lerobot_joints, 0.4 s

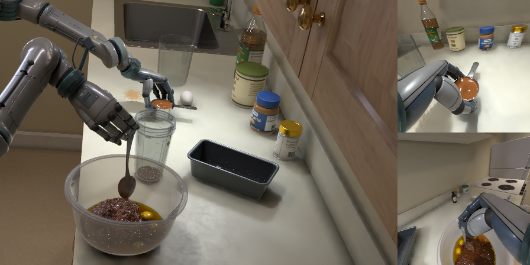R joints 111 64 100 127 6 128 -93, 540 -228 265, 70 19 -69, 35 -93 11, 0, tips 14 42 121, 21 53 121, 4 50 123, -12 55 117, -27 63 107. L joints 119 58 47 90 -102 -36 99, 694 300 35, 32 -41 -85, -85 -53 -7, 60, tips 16 -8 123, 22 -83 123, 4 -83 123, -13 -75 119, -28 -75 107. Torso joints 764. Camera 393 -1357 916, 22 84 -49, 98 -17 14
{"right_j1.pos": 110.6, "right_j2.pos": 63.9, "right_j3.pos": 100.0, "right_j4.pos": 126.6, "right_j5.pos": 6.1, "right_j6.pos": 128.4, "right_j7.pos": -93.1, "right_grip.pos": 0, "right_thumb_x.pos": 14.1, "right_thumb_y.pos": 41.8, "right_thumb_z.pos": 121.3, "right_index_x.pos": 20.6, "right_index_y.pos": 53.4, "right_index_z.pos": 120.7, "right_middle_x.pos": 3.9, "right_middle_y.pos": 50.4, "right_middle_z.pos": 123.2, "right_ring_x.pos": -11.8, "right_ring_y.pos": 54.6, "right_ring_z.pos": 117.1, "right_little_x.pos": -26.8, "right_little_y.pos": 63.0, "right_little_z.pos": 107.2, "left_j1.pos": 119.5, "left_j2.pos": 57.9, "left_j3.pos": 47.0, "left_j4.pos": 90.2, "left_j5.pos": -101.5, "left_j6.pos": -35.8, "left_j7.pos": 99.5, "left_grip.pos": 64, "left_thumb_x.pos": 16.1, "left_thumb_y.pos": -8.5, "left_thumb_z.pos": 123.1, "left_index_x.pos": 21.6, "left_index_y.pos": -83.5, "left_index_z.pos": 122.8, "left_middle_x.pos": 4.1, "left_middle_y.pos": -82.9, "left_middle_z.pos": 123.3, "left_ring_x.pos": -12.8, "left_ring_y.pos": -74.8, "left_ring_z.pos": 119.3, "left_little_x.pos": -27.7, "left_little_y.pos": -75.2, "left_little_z.pos": 107.5, "t1.pos": 763.7}

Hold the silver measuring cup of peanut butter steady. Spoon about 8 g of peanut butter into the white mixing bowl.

{"right_j1.pos": 110.6, "right_j2.pos": 63.9, "right_j3.pos": 100.0, "right_j4.pos": 126.6, "right_j5.pos": 6.1, "right_j6.pos": 128.4, "right_j7.pos": -93.1, "right_grip.pos": 1, "right_thumb_x.pos": 14.8, "right_thumb_y.pos": 77.2, "right_thumb_z.pos": 98.3, "right_index_x.pos": 19.2, "right_index_y.pos": 33.7, "right_index_z.pos": 111.9, "right_middle_x.pos": 6.0, "right_middle_y.pos": 30.6, "right_middle_z.pos": 110.7, "right_ring_x.pos": -11.8, "right_ring_y.pos": 54.4, "right_ring_z.pos": 117.0, "right_little_x.pos": -26.9, "right_little_y.pos": 63.0, "right_little_z.pos": 107.2, "left_j1.pos": 119.4, "left_j2.pos": 57.8, "left_j3.pos": 47.0, "left_j4.pos": 90.2, "left_j5.pos": -101.9, "left_j6.pos": -35.7, "left_j7.pos": 99.7, "left_grip.pos": 47, "left_thumb_x.pos": 14.2, "left_thumb_y.pos": -13.0, "left_thumb_z.pos": 122.1, "left_index_x.pos": 21.0, "left_index_y.pos": -74.7, "left_index_z.pos": 122.8, "left_middle_x.pos": 4.2, "left_middle_y.pos": -80.9, "left_middle_z.pos": 123.2, "left_ring_x.pos": -12.5, "left_ring_y.pos": -73.3, "left_ring_z.pos": 118.8, "left_little_x.pos": -27.9, "left_little_y.pos": -75.3, "left_little_z.pos": 107.5, "t1.pos": 763.6}
